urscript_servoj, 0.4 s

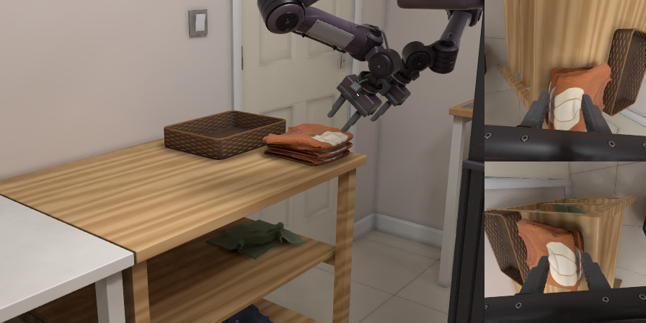R joints 28 45 -113 120 63 -59 -45, 301 -95 965, 61 10 -79, -79 -2 -61, 46. L joints 53 26 -116 117 -59 -86 83, 296 68 965, 61 1 -79, 79 1 61, 46. Torso joints 948. Base. Camera -591 1471 1341, 63 -72 -29, -75 -66 -1
servoj([0.4903, 0.7770, -1.9767, 2.0941, 1.0933, -1.0360, -0.7767]) # right
rq_move(148) # right
servoj([0.9289, 0.4486, -2.0215, 2.0377, -1.0236, -1.4978, 1.4403]) # left
rq_move(148) # left
set_torso([0.948])
set_base([0.000, 0.000, 0.0000])

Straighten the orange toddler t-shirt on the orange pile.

servoj([0.4098, 0.9474, -1.6611, 2.2517, 0.5095, -1.1597, -0.4550]) # right
rq_move(129) # right
servoj([0.6389, 0.6222, -1.5512, 2.1360, -1.1951, -1.4398, 1.1915]) # left
rq_move(130) # left
set_base([0.000, 0.000, -0.0003])
